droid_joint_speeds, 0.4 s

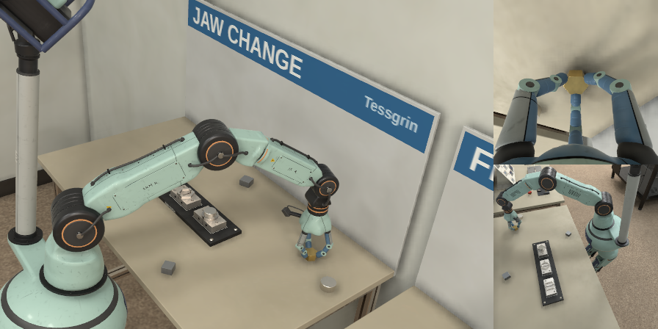R joints 18 50 63 3 58 -21, 597 -200 25, 1 0 -100, 100 3 1, 31, tips 0 -23 147, 20 12 147, -21 12 147. Torso joints 274. Base. Camera -412 -1093 1128, 54 66 -53, 80 -60 7

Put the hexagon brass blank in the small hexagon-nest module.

[0.00, -0.04, 0.00, 0.00, 0.04, 0.00, 0.89, 0.000, 0.006, -0.002, -0.005, -0.004, -0.003, 0.007, -0.003, -0.004, 0.000, 0.000, 0.000, 0.000]
